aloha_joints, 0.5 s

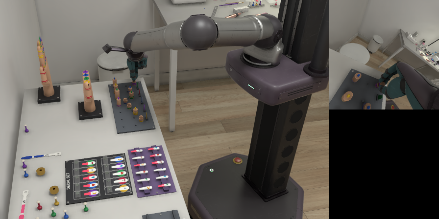R joints -17 74 -66 101 40 39 62, 414 -320 807, -1 -1 -100, -44 -90 1, 5, tips 15 35 124, 23 55 126, 7 56 125, -10 43 57, -22 42 52. Torso joints 653. Base. Camera 923 954 1629, -37 -72 -58, -89 45 1
[-0.290, 1.286, -1.150, 1.756, 0.699, 0.686, 1.090, 0.05, 0.015, 0.035, 0.124, 0.023, 0.055, 0.126, 0.007, 0.056, 0.125, -0.010, 0.043, 0.057, -0.022, 0.042, 0.052, 0.653, 0.000, 0.000, 0.000]

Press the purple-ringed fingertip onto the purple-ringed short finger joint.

[-0.289, 1.282, -1.150, 1.758, 0.697, 0.689, 1.086, 0.00, 0.016, 0.054, 0.118, 0.022, 0.048, 0.123, 0.006, 0.046, 0.120, -0.011, 0.042, 0.057, -0.022, 0.042, 0.051, 0.652, 0.000, 0.000, 0.000]
